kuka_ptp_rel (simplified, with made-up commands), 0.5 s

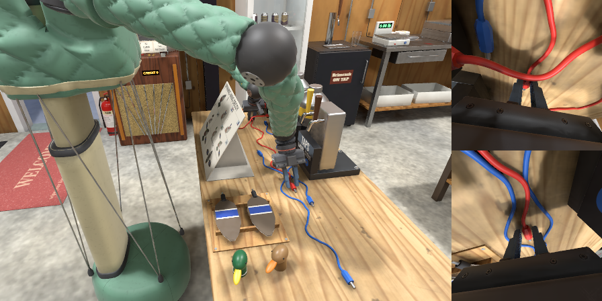R joints 77 38 -125 96 -125 69 -15, 704 -303 20, 11 -39 -92, 99 4 11, 23. L joints 58 44 -97 96 -131 86 -27, 679 308 18, 0 41 -91, -100 0 0, 16. Torso joints 942. Base. Camera 363 -1093 664, 10 85 -51, 99 -13 -2

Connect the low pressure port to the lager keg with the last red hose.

R: PTP_REL {A1 1.55, A2 0.16, A3 0.06, A4 2.31, A5 0.47, A6 2.79, A7 0.44}
R: GRIP(0.0)
L: PTP_REL {A1 0.89, A2 1.10, A3 0.28, A4 2.06, A5 0.33, A6 1.06, A7 0.02}
L: GRIP(0.2)
